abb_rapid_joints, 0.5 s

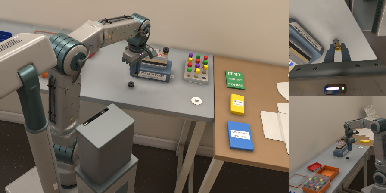R joints 64 1 -20 106 0 73 95, 103 -387 100, -1 0 -100, -3 100 0, 17. Torso joints 306. Base. Camera -530 353 931, 43 -56 -70, -73 -67 9
MoveAbsJ [63.7,0.8,-19.9,105.8,-0.3,73.5,95.0], vmax, fine, tool0;
g_MoveTo 16.9;
Set_torso [306.3];
Set_base [0.0,0.0,0.0];

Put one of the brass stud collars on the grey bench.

MoveAbsJ [63.8,-1.1,-20.8,120.9,-1.3,60.7,109.8], vmax, fine, tool0;
g_MoveTo 10.0;
